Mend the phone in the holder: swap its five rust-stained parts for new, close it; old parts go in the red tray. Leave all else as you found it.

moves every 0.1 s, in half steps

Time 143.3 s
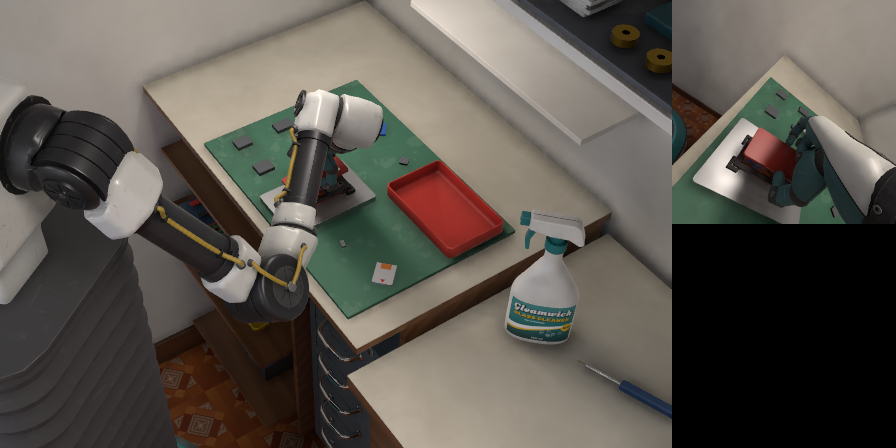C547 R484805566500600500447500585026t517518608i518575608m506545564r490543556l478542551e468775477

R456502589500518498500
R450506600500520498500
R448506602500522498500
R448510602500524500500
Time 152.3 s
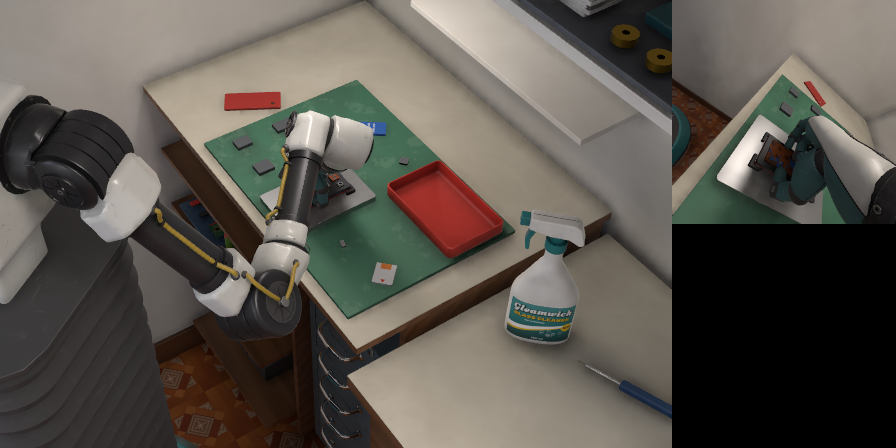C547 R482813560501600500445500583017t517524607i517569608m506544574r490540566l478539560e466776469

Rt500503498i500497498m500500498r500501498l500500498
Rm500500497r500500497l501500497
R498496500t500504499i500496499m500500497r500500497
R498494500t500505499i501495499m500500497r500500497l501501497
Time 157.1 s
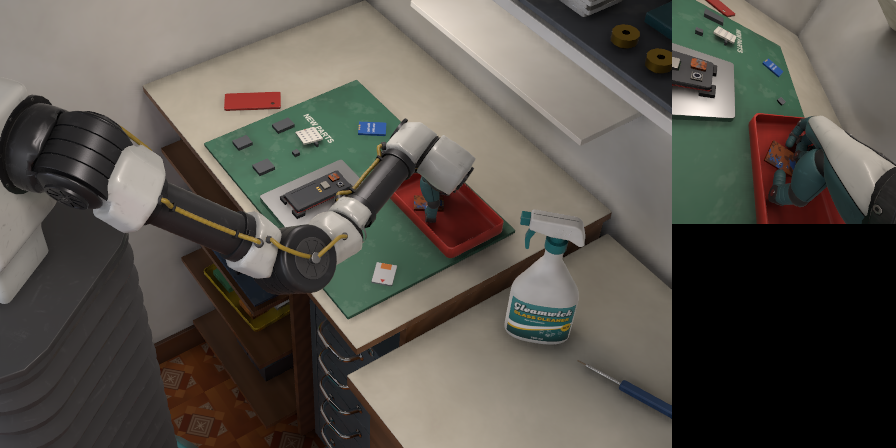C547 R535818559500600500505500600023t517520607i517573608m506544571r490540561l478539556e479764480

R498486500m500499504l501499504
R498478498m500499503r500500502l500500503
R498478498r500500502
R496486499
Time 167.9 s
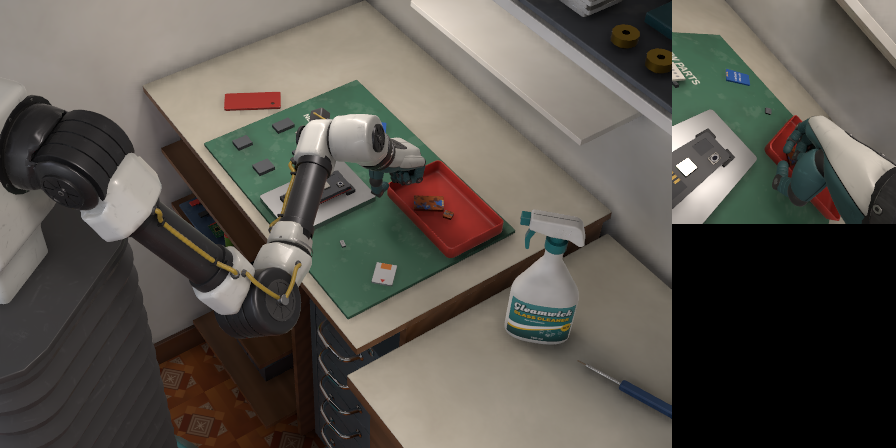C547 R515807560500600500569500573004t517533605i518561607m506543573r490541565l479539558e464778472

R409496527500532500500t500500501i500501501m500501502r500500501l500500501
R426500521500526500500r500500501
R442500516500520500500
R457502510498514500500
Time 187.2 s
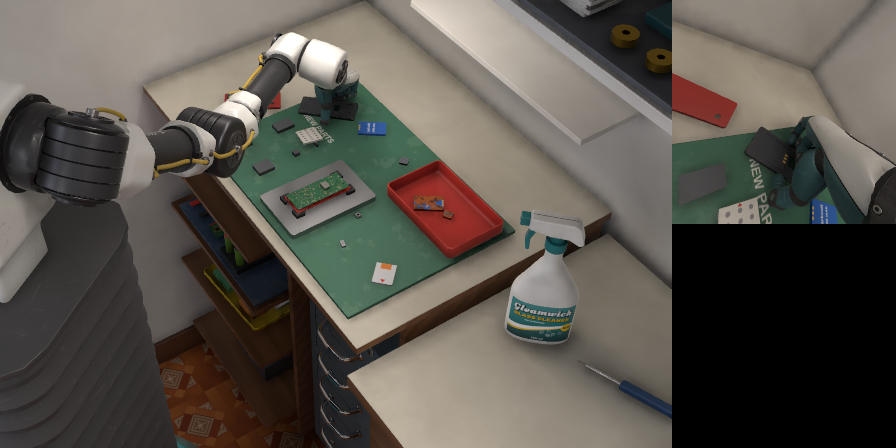C547 R490819625500600500519500598032t516515610i515579610m506545562r490543556l478542551e444758534

R498494498r500499502
R498490498t500498500
R498482498l501500501
R498476498t500499499m500500503r500500502l501499502
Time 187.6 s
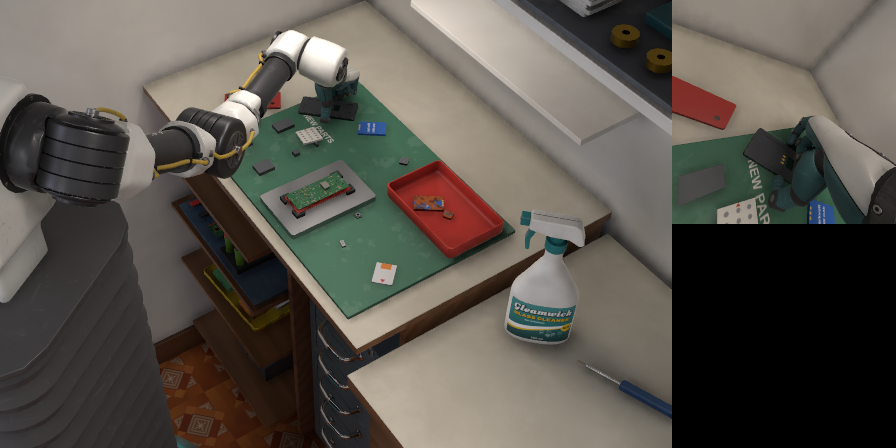C547 R490817625500600500519500598033t516514610i515580610m506544564r490542558l478541552e444758534

Rt500500499m500500506r500498503l501498503
R496490499m500500506r500498504l501499505
Rm500500506r500499502
Rm500500504r500500502l500500503
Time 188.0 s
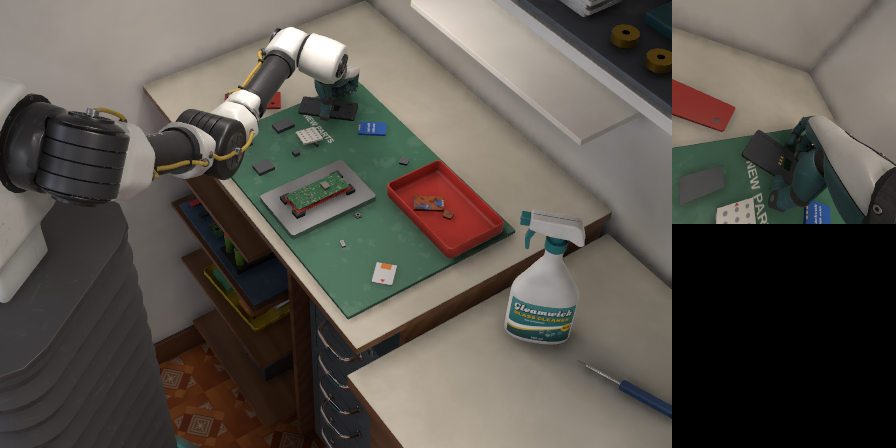C547 R490816625500600500519500598032t516514609i515580610m506544572r490540562l479539557e444758534

Rm500500503r500500502l500500502
R498492486500504500500t502512497i502489498r500500504l500500502
R497484464500512500500
R497476436500522500500t501510498i501491498
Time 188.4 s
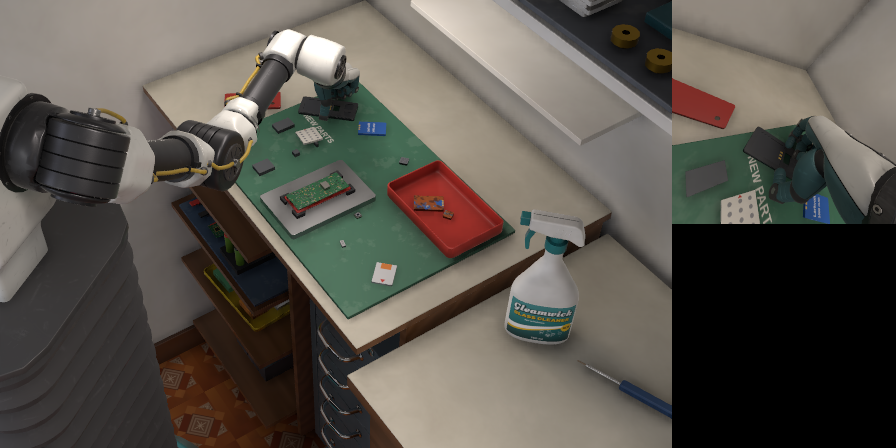C547 R490814621500600500523500597018t517524607i517570608m506544574r490540566l478539559e444762531

R496468412500532500500t500507499i500494499
R497466395500540500500t500505500i500495500
R498468385498544500500t500499500i500499500
R497474379498546500500t500499499i501494498m500500499r500500499l500500499
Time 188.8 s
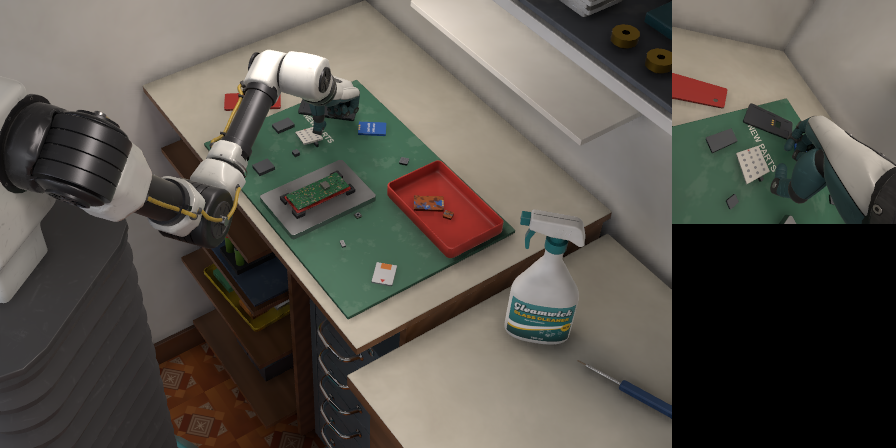C547 R490810604500600501544499590011t517529607i517566608m506544574r490540566l478539559e439777515

R497480377498546500500t500501500i500498500m500500501r500499500l501500500
R497486379498546500500t500501499i500498499m499500500r500499500
R499492381498546500500t501508497i501493497m500500498r500500498l500500499
R498496389498542500500t500501500i500499500m500500501r500501500l500499500
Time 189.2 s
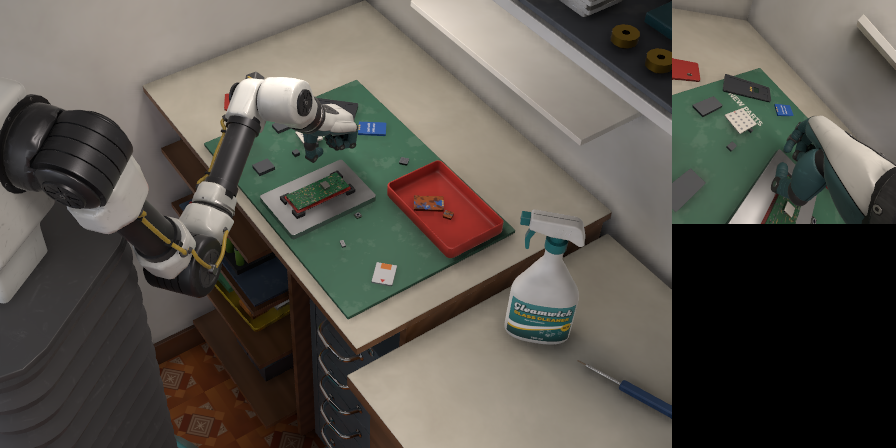C547 R490807578500600501572500570005t518532605i518560606m506544573r490540565l479539559e436786498

R499500407498534500500t501505499i501495499m500500499r500501499l500500499
R498502428498528500500t500498502i499505502m500500502r500500501l500500501
R499502450498520500500t500498501r500500501
R497502468498514498500m500500501
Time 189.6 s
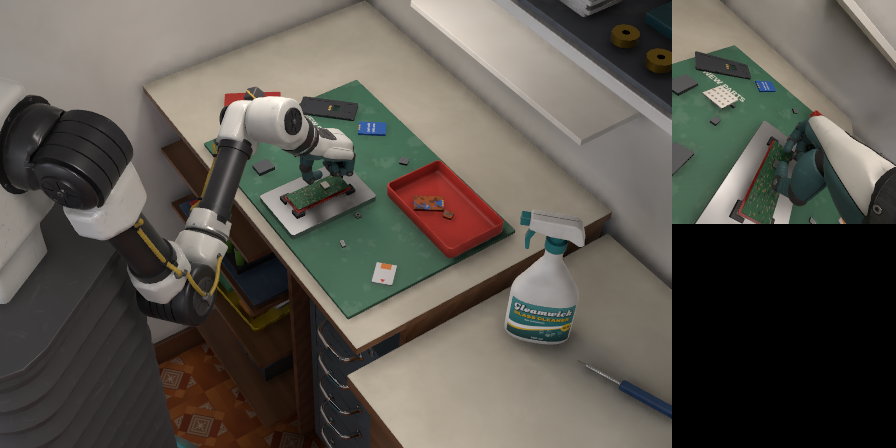C547 R490808565500600500582500557007t518531606i518563607m506543574r490540566l478539559e434789487

R498500484
R497498494500502500500
hold
hold
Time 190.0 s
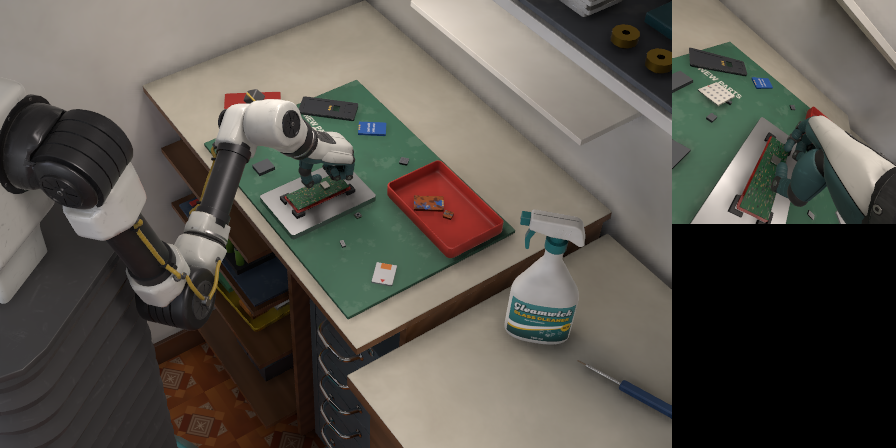C547 R490808564500600500583500555008t518530606i518564607m506543574r490540566l478539560e434790485

hold
hold
R498498502
hold
R498498502
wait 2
R498508500
R498518500
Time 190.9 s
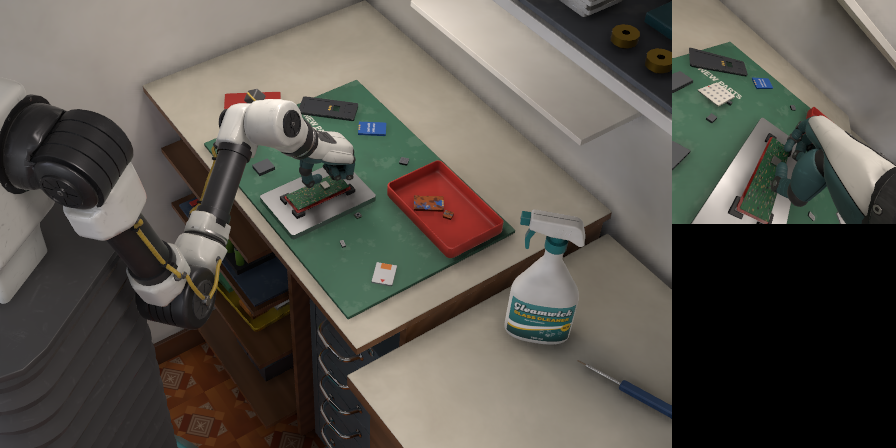C547 R490808564500600500583500555008t518530606i518564607m506543574r490540566l478539560e434790485

R496522501
R498518500
R498512500
R498508500
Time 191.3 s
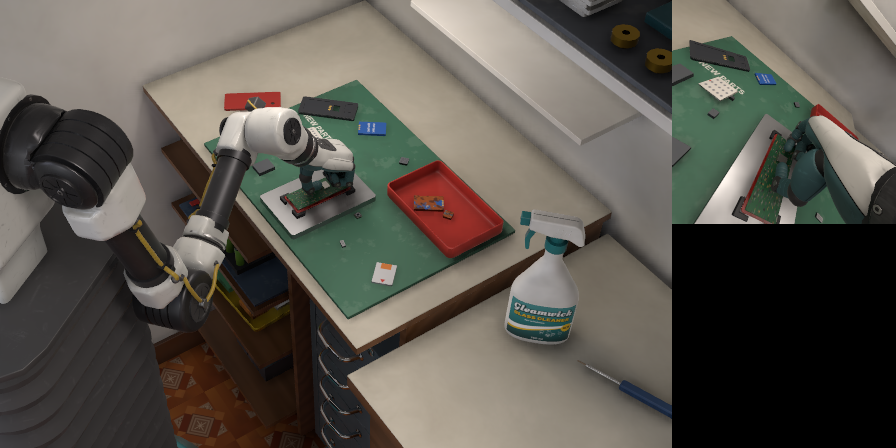C547 R490812564500600500583500555008t518530606i518564607m506543574r490540566l478539560e433790484

hold
hold
hold
Rt500505500i501495500
hold
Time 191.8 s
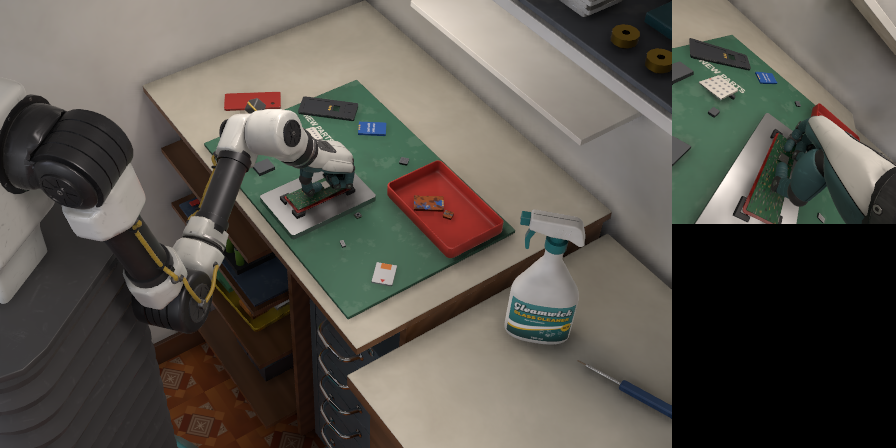C547 R490813564500600500583500555007t518531606i518563608m506543574r490540566l478539560e433790484

hold
Rt500497500i500495500
Rt500497500
Ri500495500
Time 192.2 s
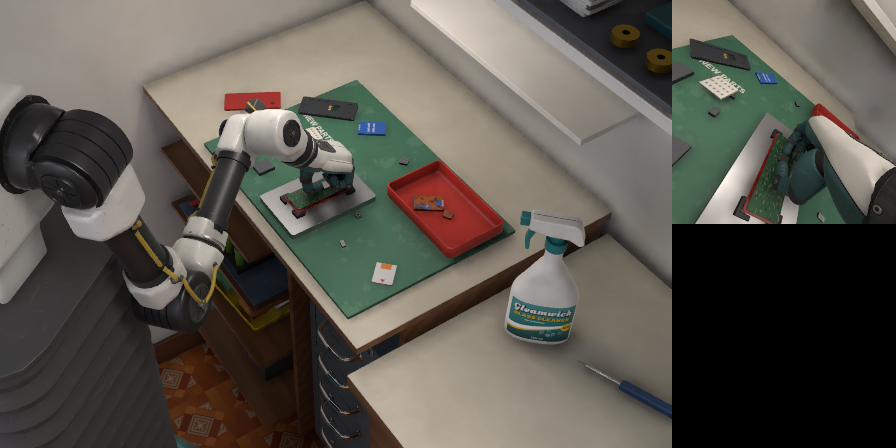C547 R490813564500600500583500555003t517532606i518557608m506543574r490540566l478539560e433790484

Rt500502499i500498499
Rt501509496i502493495m500500497r500500498l501500498
Rt502514493i503489492r500500497l501500497
Rt502514493i503487492m500500497
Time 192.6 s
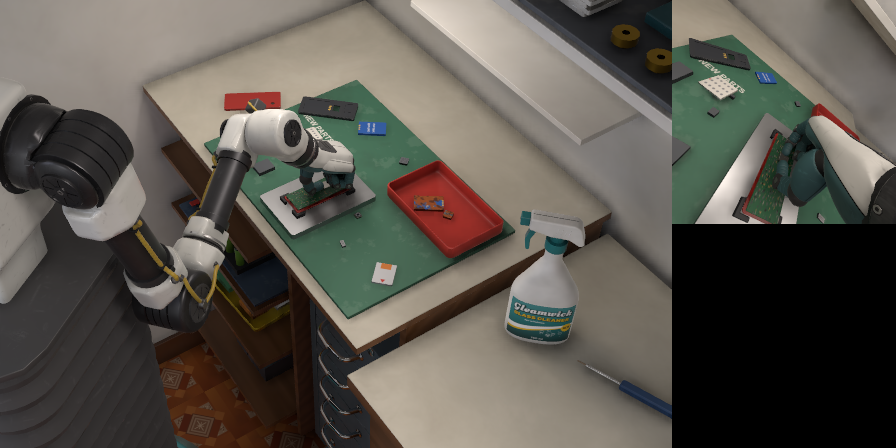C547 R490813564500600500583500555001t518533606i518556608m506543572r490540564l479539558e433790484

Rt502515492i503485491m500500497r500500497l501500497
Rm500500497r500500497
Rm500500497l500500498
Rm500500497r500500497l500500498
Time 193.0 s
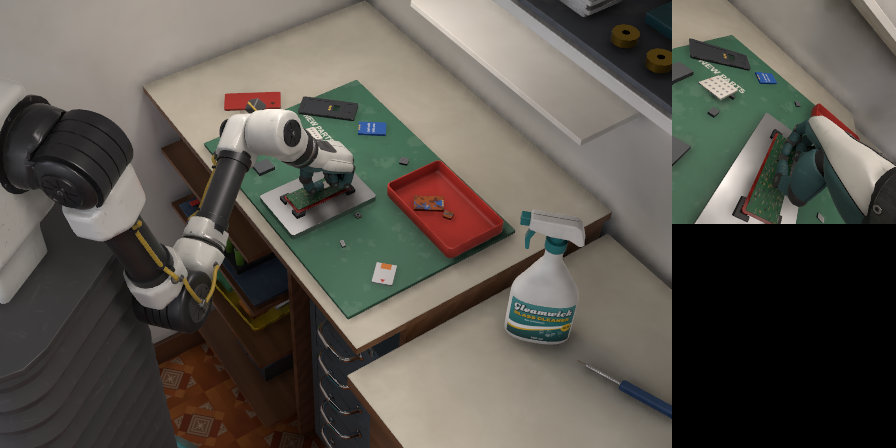C547 R490813564500600500583500555001t518534606i519556608m506543568r490540561l479539555e433790484

hold
Rm500500497r500501497l500501498
R498498500
R498494500
R498490500m500501498r499501498l500501499
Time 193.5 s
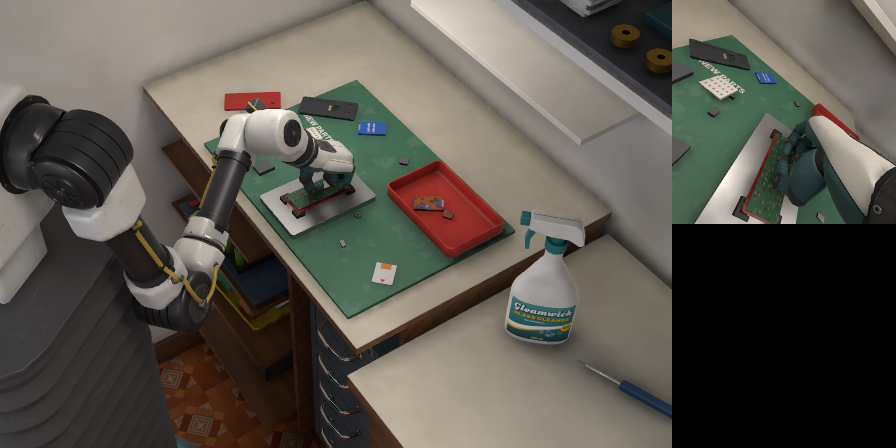C547 R490813564500600500583500555001t518534606i519556608m506544565r491541557l479540552e433790484

R498488500
R498484500
R498486500m500501499r500502499l500501499
R498486500
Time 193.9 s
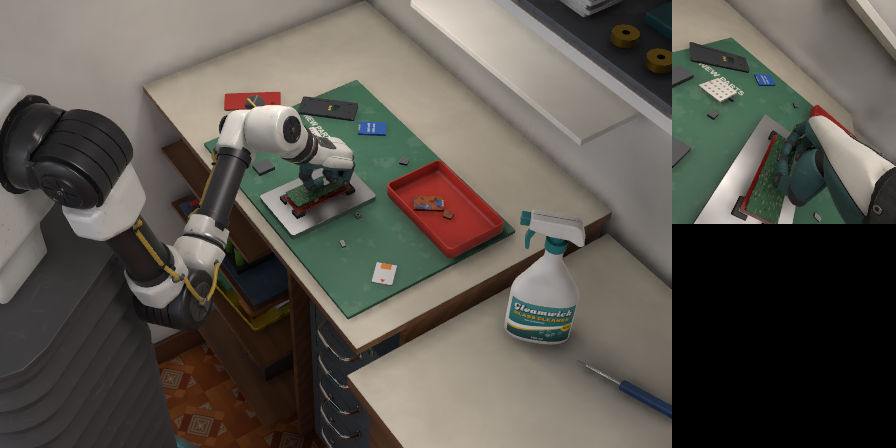C547 R490811564500600500583500555001t518534606i519556608m506545563r490543556l478542551e433790484

R498486500
R498484500
R498484500
R498484500
